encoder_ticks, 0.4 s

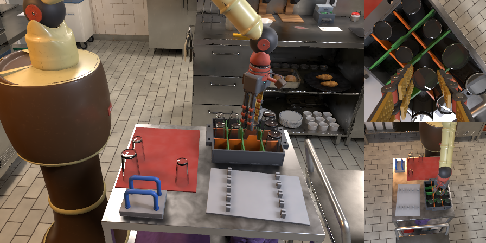R joints 13 42 26 65 0 46 -149, 720 -159 115, 0 0 -100, 69 72 0, 43. Torso joints 415. Base. Camera 461 -1072 699, 2 84 -54, 100 -2 0
2196,2531,2346,2790,2045,2569,351,43,415,0,0,2048

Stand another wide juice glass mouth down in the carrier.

2195,2530,2347,2792,2045,2568,351,58,415,0,0,2048
